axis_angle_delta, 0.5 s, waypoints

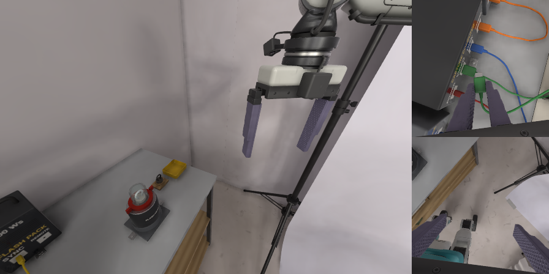R 387 -211 1211, 0 0 -100, 0 -100 0, 128. L 96 714 887, 35 -6 -94, -15 -99 0, 21. Base. Camera 159 -14 1390, 85 -13 -51, -16 -99 0

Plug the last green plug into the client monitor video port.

right position: 0.0 0.0 0.0
left position: -11.9 7.9 0.2; rotation: 0.02 -0.09 1.00 38.9; gripper: 0.0
base: 0.0 0.0 0.0
